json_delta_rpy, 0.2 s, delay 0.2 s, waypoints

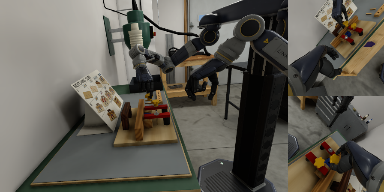R 523 -129 168, 0 0 -100, 10 99 0, 20, tips 15 22 124, 15 70 125, 6 45 62, -10 42 56, -22 42 51. L 423 138 215, 0 0 -100, -77 64 0, 38, tips 15 -20 124, 24 -73 125, 7 -73 125, -10 -40 66, -21 -39 60. Base. Camera 775 545 417, -30 -90 -33, -93 35 -11

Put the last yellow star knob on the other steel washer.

{"right": {"position": {"x": -1.7, "y": 68.7, "z": -19.4}, "rotation": {"roll": -0.1, "pitch": -0.3, "yaw": 13.3}, "grip": 0.05, "thumb": {"thumb_x": 1.0, "thumb_y": 14.5, "thumb_z": -3.1}, "index": {"index_x": 1.9, "index_y": -13.9, "index_z": -3.1}, "middle": {"middle_x": 0.0, "middle_y": -0.8, "middle_z": 0.5}, "ring": {"ring_x": 0.5, "ring_y": -1.2, "ring_z": 0.9}, "little": {"little_x": 0.3, "little_y": 0.0, "little_z": -0.1}}, "left": {"position": {"x": -0.4, "y": 0.0, "z": 0.1}, "rotation": {"roll": 0.0, "pitch": 0.2, "yaw": -0.1}, "thumb": {"thumb_x": 0.1, "thumb_y": -0.1, "thumb_z": 0.0}, "index": {"index_x": 0.0, "index_y": -0.1, "index_z": 0.0}, "ring": {"ring_x": -0.1, "ring_y": -0.3, "ring_z": -0.2}, "little": {"little_x": 0.6, "little_y": 0.2, "little_z": -0.7}}}
